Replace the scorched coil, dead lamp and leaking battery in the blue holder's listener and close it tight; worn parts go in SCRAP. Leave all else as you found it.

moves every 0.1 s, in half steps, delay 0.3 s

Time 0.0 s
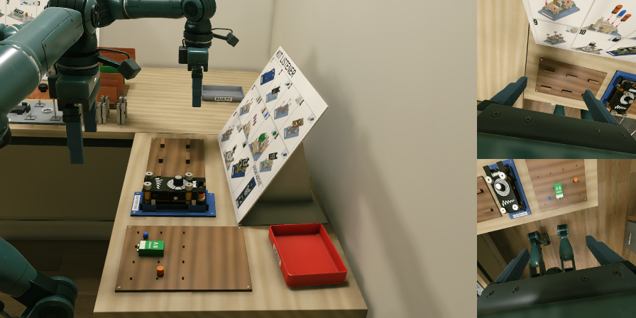C528 R443601441500600500508500400110e432558368 L483615545500600500509500400110e417570578

hold
B504497500
B515490501
B528482502
B538475502
B540474502
B535477502
B524485502
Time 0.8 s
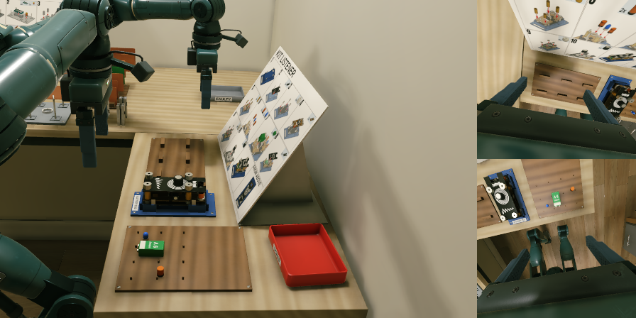C528 R451601437500600500508500400110e438558365 L491615541500600500509500400110e423570575

hold
hold
hold
hold
hold
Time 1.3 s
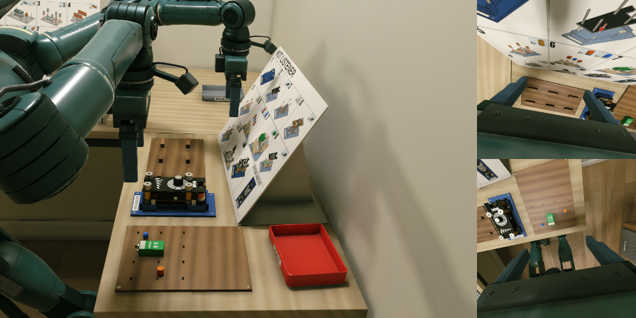C528 R465601430500600500509500400110e455559357 L505615534500600500510500400110e439570567

hold
R502502506500500500460
R509514530500500500460
R519528558500500500460
R526540579500500500460
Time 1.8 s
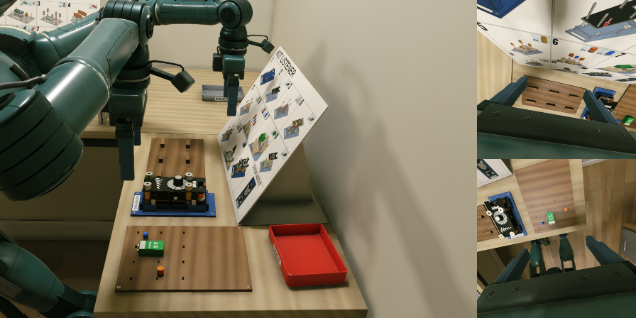C528 R464601431500600500509500400110e454558358 L504615535500600500510500400110e438570567

R528544587500500500460
R528544591500502500460e536504585
R528544593500502500462e530506589
R530544593e528516589
R530546593e524520589
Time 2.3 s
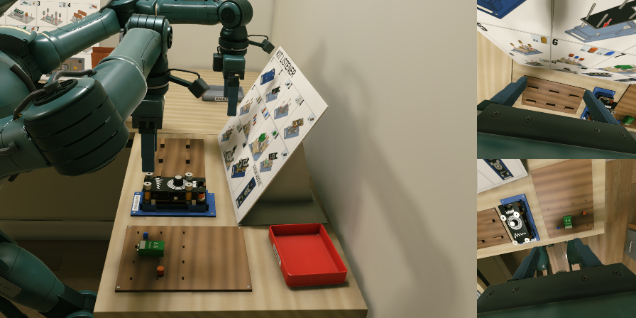C528 R470610448500600499509499400063e462559372 L504615535500600500510500400110e438570567

R528550589502500498500
R524554579
R519556552
R511552526
R504532508
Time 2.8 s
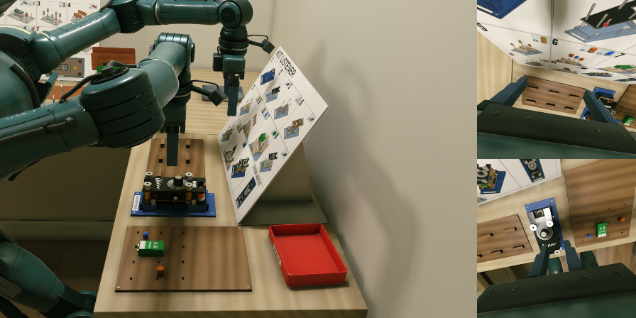C528 R477621470499600499508499400030e469563396 L504615535500600500510500400110e438570567

hold
R500500500
hold
R502502500
R500516500
R498532500
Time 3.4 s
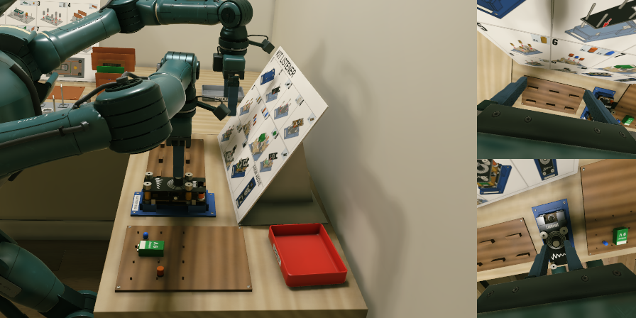C528 R479631478500600499508499400030e471569404 L504615535500600500510500400110e438570567

R498532500
R500522500
R500512500
hold
hold
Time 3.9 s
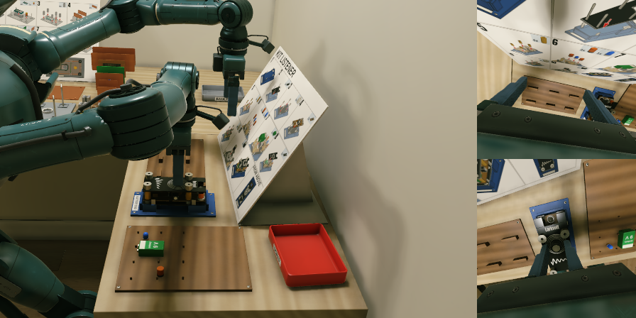C528 R479636478500600500508500400030e472572404 L504615535500600500510500400110e438570567

R500500500500500500470
hold
hold
hold
hold
R500494498
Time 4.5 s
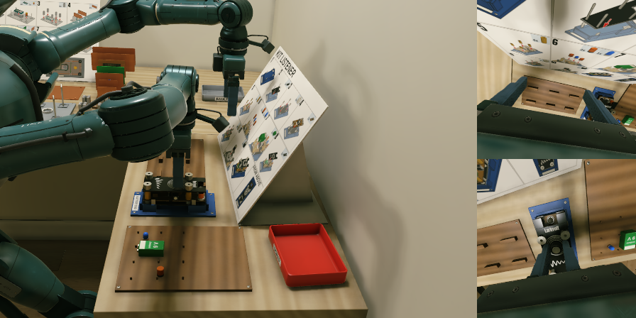C528 R479637478500600500508500400024e472572404 L504615535500600500510500400110e438570567

R500490498
hold
hold
hold
R504476494
R510456484
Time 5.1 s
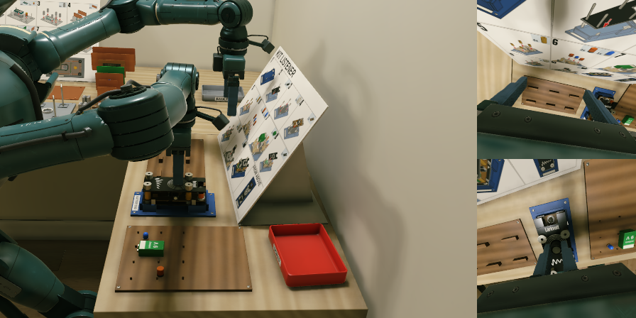C528 R479636478500600500508500400019e472572404 L504615535500600500510500400110e438570567

R527460459
R544484435e497492442
R556498417e496498430
R558506413
R554532421
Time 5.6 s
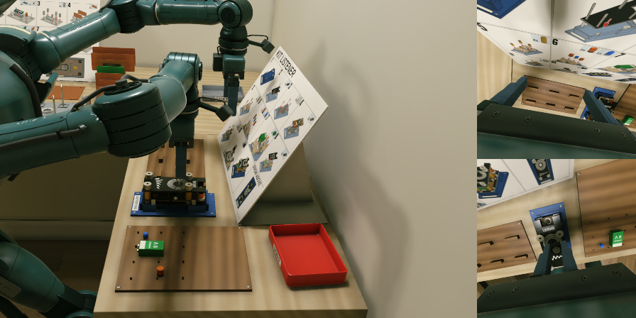C528 R482630474500600500508500400019e471569400 L504615535500600500510500400110e438570567

R544560437
R527578463
R510580484
R502562496
R500538500
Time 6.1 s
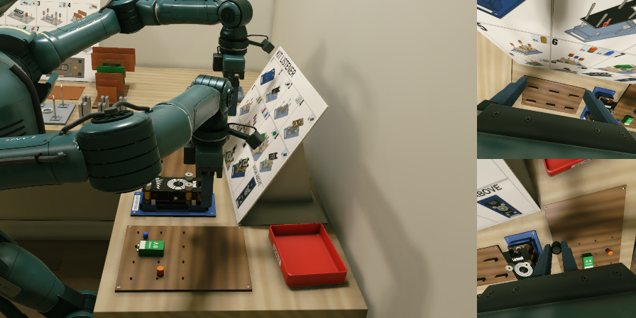C528 R496636453500600500508500400019e471573383 L504615535500600500510500400110e438570567

R500518500
hold
hold
R500500500500500500511
hold
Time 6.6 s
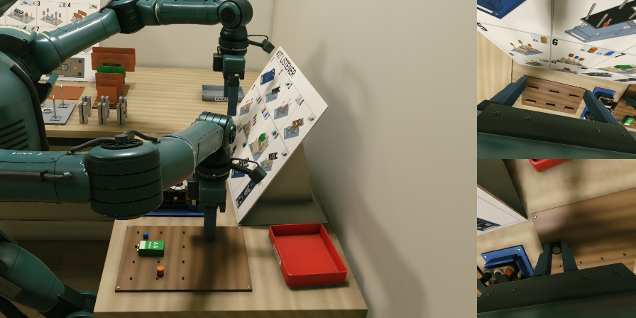C528 R497650451500600499508500400019e472580382 L504615535500600500510500400110e438570567

hold
hold
R500490500500516500500
R500472500500542500500
R500456500500570500500e494468500
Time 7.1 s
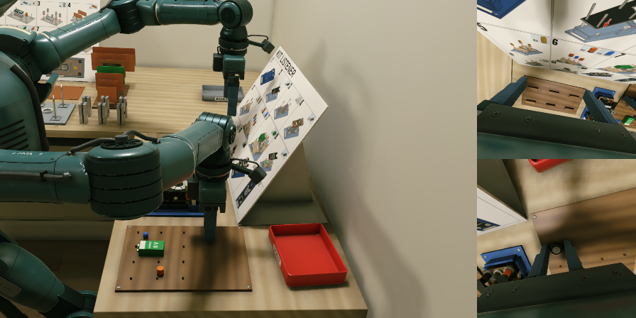C528 R497650451500600500508500400030e472580382 L504615535500600500510500400110e438570567

R500448502500596500500e492460502
R496446504500610500500e492460504
R492452506500614502500e490462502
R486460508500614502500e490462504
R480466511500614500500
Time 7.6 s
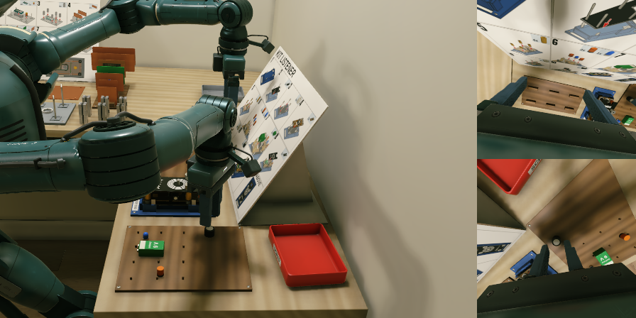C528 R497642451500600500461500408030e471575382 L504615535500600500510500400110e438570567

R472472517500614500493
R467482521500614500500
R463488523500616500500e488464518
R455494527500616500500e485460522
R451498529500614500500e485462526
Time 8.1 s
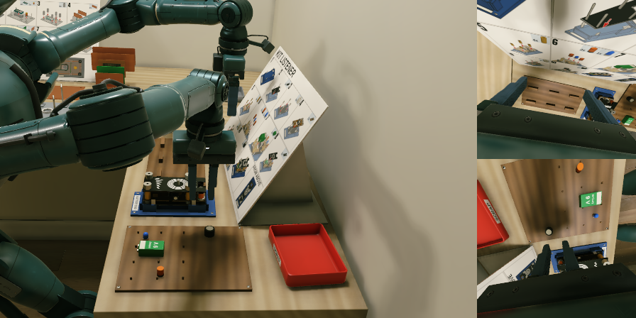C528 R492631454500600500400500498023e468565384 L504615535500600500510500400110e438570567

R451498531502614502500e485462530
R451500529502614502500
R451500529500616500500
R451500531500616500500
R451500531500614502500
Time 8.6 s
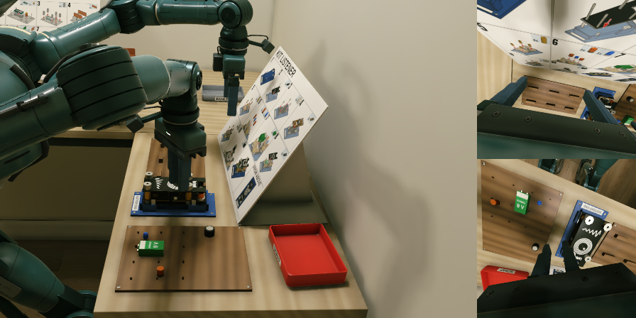C528 R481630461500600500440500580023e465555390 L504615535500600500510500400110e438570567

R453504527500614502500e465454547
R459510523500614500500
R471516519500604500500
R486524510500584502500
R496522504500556502500
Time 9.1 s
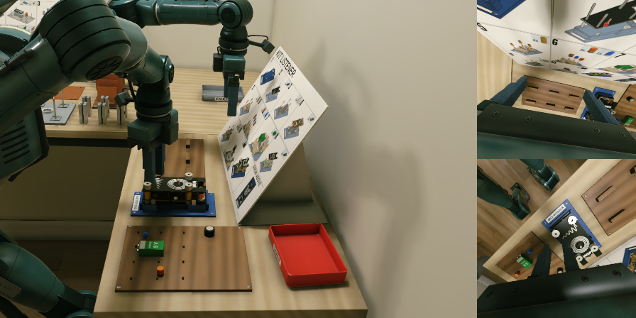C528 R467630469500600500549500587023e458544401 L504615535500600500510500400110e438570567

R498510500500526500500
hold
hold
hold
R500512500502522500500
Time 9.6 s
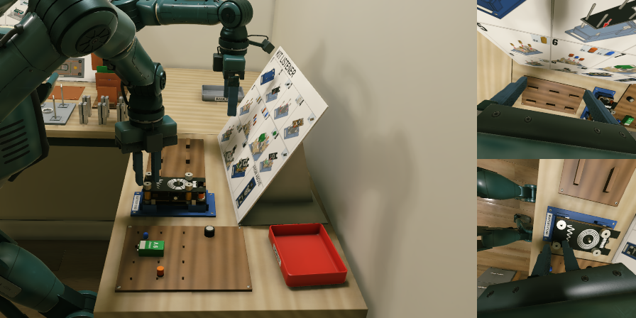C528 R464634471500600500587500549023e452539409 L504615535500600500510500400110e438570567

R500524498502532500477
R500518498500482500500
R500506500498418500500
R500502500500384500500
R498502500500376500500
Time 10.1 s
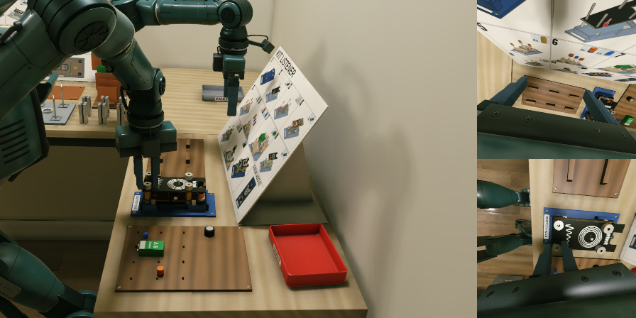C528 R464637471501600500592499539016e452538411 L504615535500600500510500400110e438570567

R498502498500376500500
R498502498500378500500
R498502498500378500500
R498502498500376500500
R498502498500376500500e518532486
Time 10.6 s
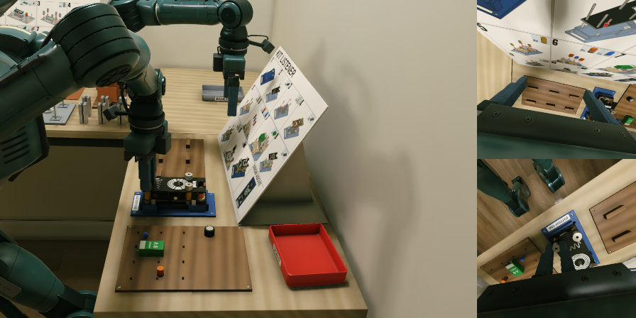C528 R464637471500600501524499597014e460547405 L504615535500600500510500400110e438570567

R498502496500378500500
R498502496500378500500
R498502496498376500500
R498502496498376500500
R500502496500378500500e512526492
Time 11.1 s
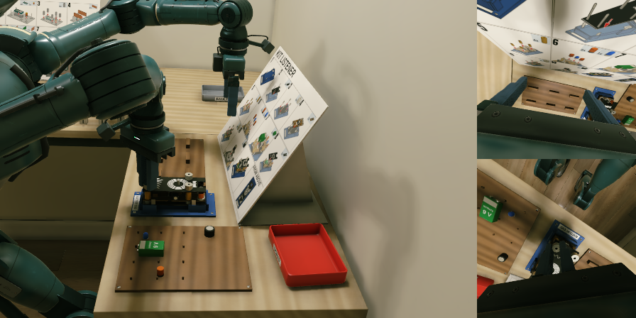C528 R464637471500600501417499556014e466556401 L504615535500600500510500400110e438571567

R500502494500378500500
R500502494498378500500
R500502494498376498500
R500502496500378498500
R502502496498378500500e506520496
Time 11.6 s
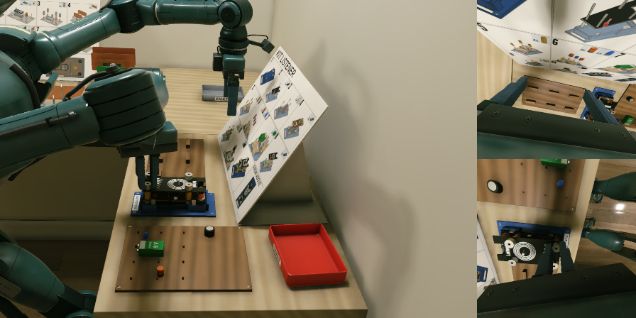C528 R464637471499600501414500449014e470564398 L504615535500600500510500400110e438570567

R502502496498378500500
R502502496500376498500
R502502496500376498500
R502502496500378498500e504516496
R502502498498382498500
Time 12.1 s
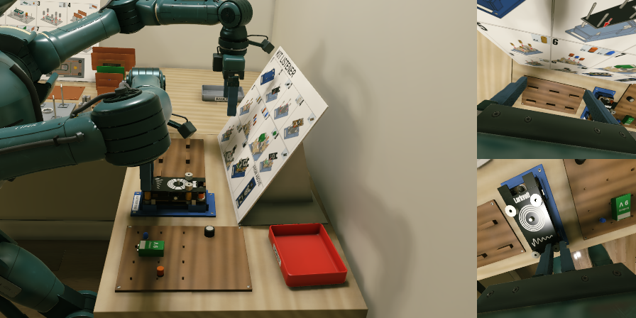C528 R464637471500600500507500400014e472571397 L504615535500600500510500400110e438570567

R502502498498402498500
R502502498500436500510
R502502498500510500507
R500500498500580500500e496484502
R500498500498614500500
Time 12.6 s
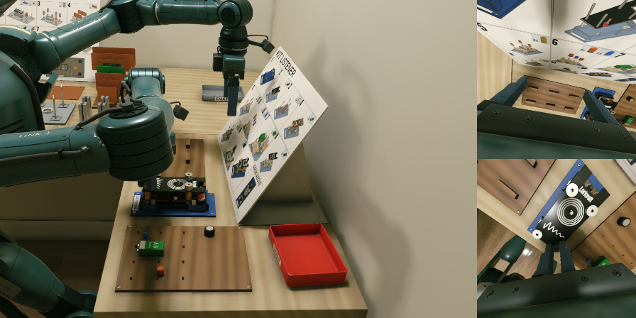C528 R464637471500600500587500451014e473575397 L504615535500600500510500400110e438570567

R500498500500622500500
R500500500500622500500
R500500500500622500500e494478502
R500500500500622500500
R500500500500622500500
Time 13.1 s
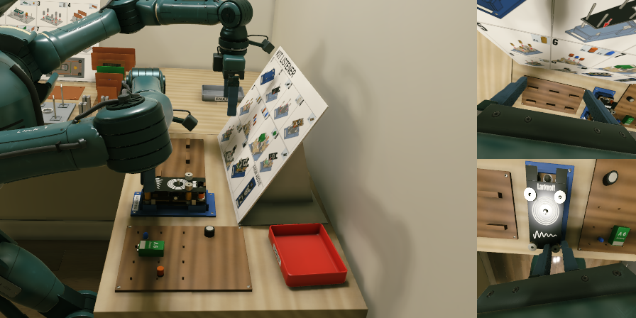C528 R464637471500600500527500404021e472573397 L504615535500600500510500400110e438570567

R500500500500620500500e492476504
R500500500500622500500
R500500500500622500500
R500500502502622502500e490472504
R500500500502622500500
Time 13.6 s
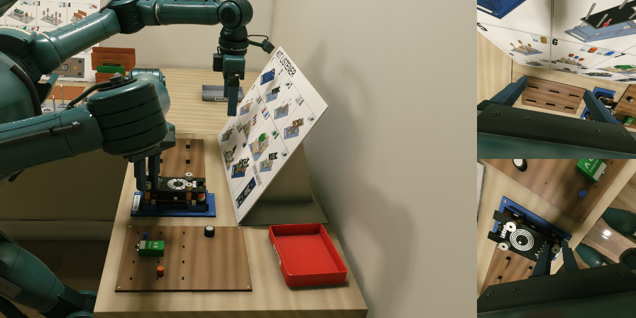C528 R464638471500600500426500433021e470567398 L504615535500600500510500400110e438570567

R500498500500620500500
R500500500500620500500
R500500500500622500500
R500500500500620500500e482464514
R500500500500622502500
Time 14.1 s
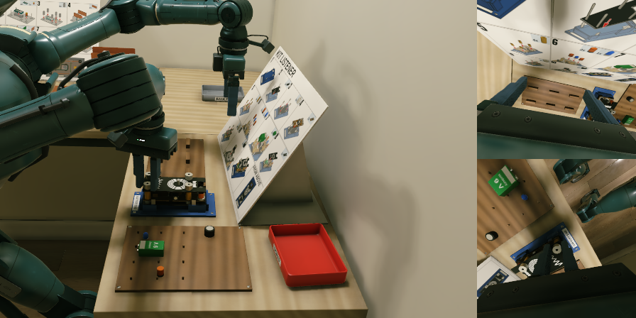C528 R464637471500600500404500527021e468560399 L504615535500600500510500400110e438570567

R500500500500622502500
R500500500500622500500
R500500500500620500500
R498500500500620500500e467460523
R500500500500622500500
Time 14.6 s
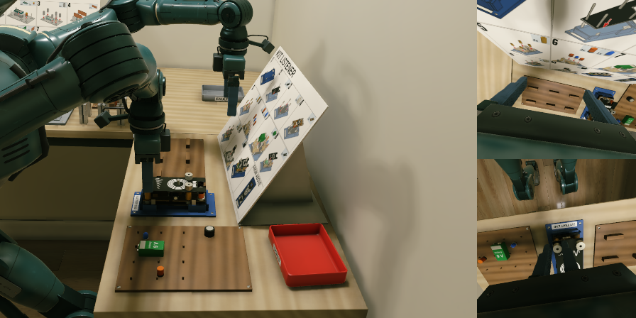C528 R464638471500600500494500600021e463551402 L504615535500600500510500400110e438570567

R500500502500618500500
R500500502500598500500
R500500500500562500490
R500498500500488500500
R500500498500418500500
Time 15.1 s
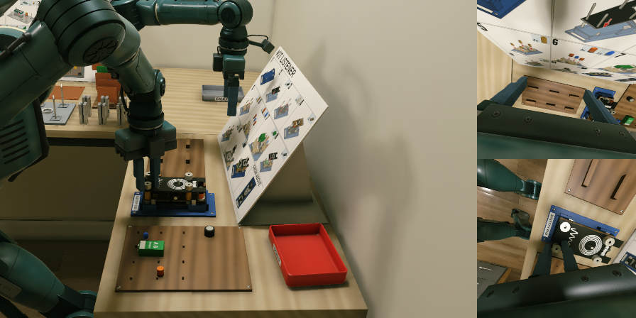C528 R464638471501600500580500560021e455541409 L504615535500600500510500400110e438570567

R500500498500384500500
R500500498500378500500
R500500498500378500496
R500500498500378500505
R498500498500378500500
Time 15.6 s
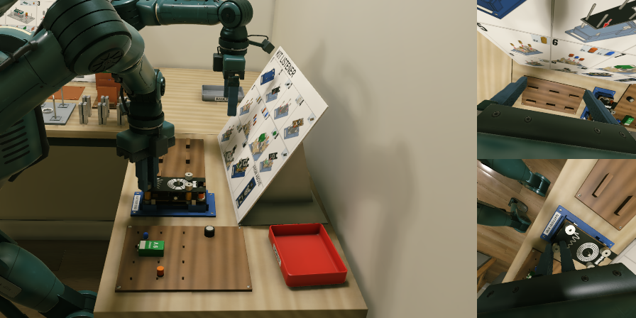C528 R464638471501600500555499584014e457544407 L504615535500600500510500400110e438570567

R498500498498378500500
R498500498498378500500e518530488
R498500498500378500500
R500500496500378500500
R500500496500378500500
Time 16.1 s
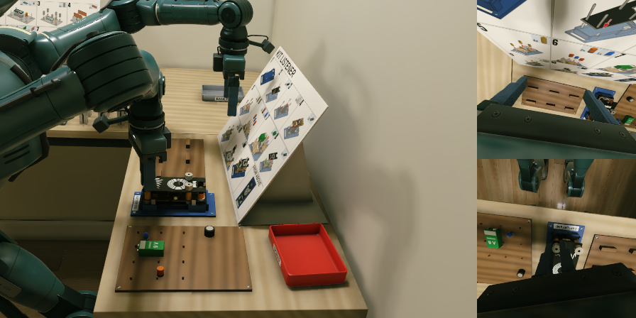C528 R464638471500600500449500586014e465554401 L504615535500600500510500400110e438570567

R500500496498378500500e512528492
R500500496498378500500
R500500496498378500500
R500500496500378500500e508522494
R500500496500378500500
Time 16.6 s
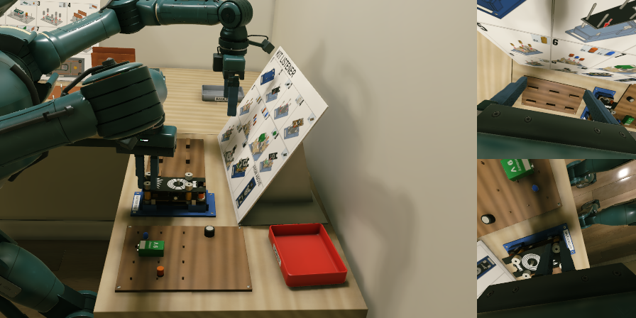C528 R464638471500600500400500491014e469562399 L504615535500600500510500400110e438570567

R500500496498378498500
R500500496498378498500
R500500496500378500500
R500500496500378500500e504516496
R500500496498378500500
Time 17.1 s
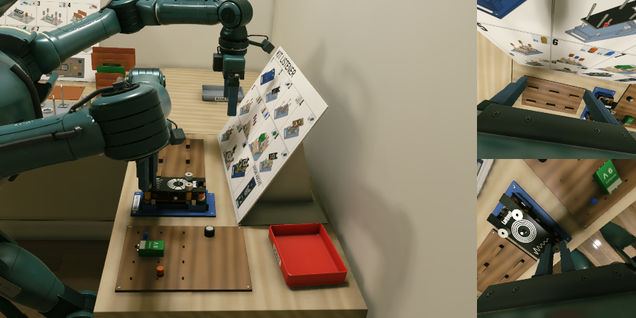C528 R464637471500600500464500407014e471569398 L504615535500600500510500400110e438570567

R500500496498378498500
R500500496500382498500
R500500496498404500500
R500500498498430500500
R500500498498462500500
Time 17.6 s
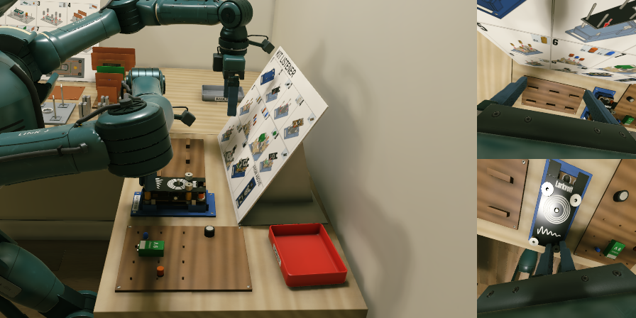C528 R464637471500600500568500427014e473574397 L504615535500600500510500400110e438570567

R500500498500486500500
hold
hold
R500500498498550500510e498486500
R500500498498600500507
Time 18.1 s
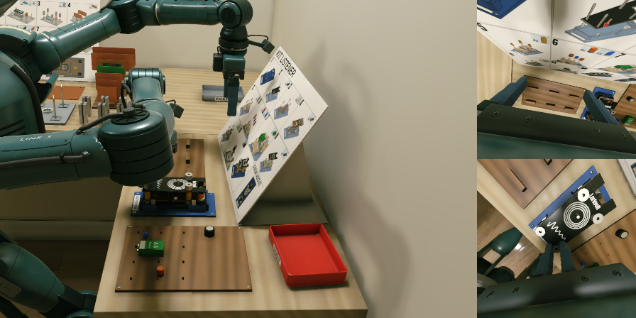C528 R464637471500600500593500463014e473577397 L504615535500600500510500400110e438570567

R500500498498622500500
R500500498500624500500
R500500498500624500500e494476500
R500500498500624500500
R500500500500624502500
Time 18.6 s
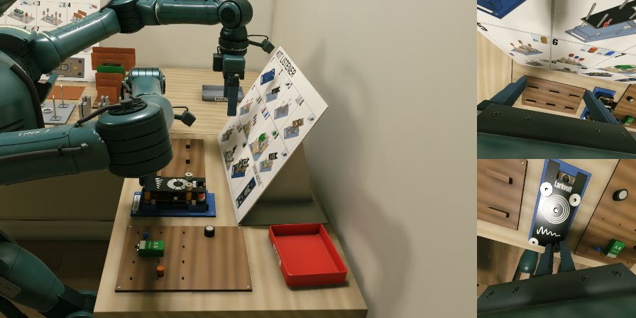C528 R464637471500600500550500413017e473574397 L504615535500600500510500400110e438570567

R500500500500622502500
R500498502500622500500e492474504
R500498500500622500500
R500500500500622500500
R500502500500622500500e490472506
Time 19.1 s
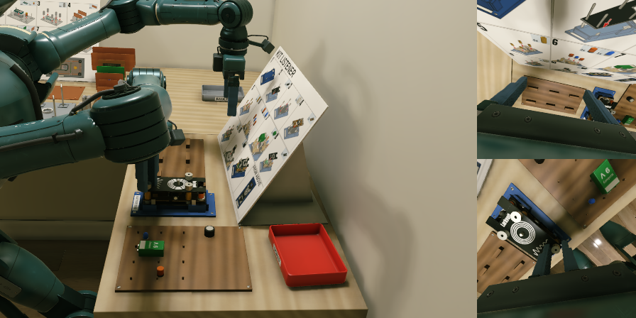C528 R464638471499600500443499418021e471569397 L504615535500600500510500400110e438570567

R500500502500622500500
R500498500500622500500
R500500500500622500500e486468506
R500500500500620500500
R500500500500620500500
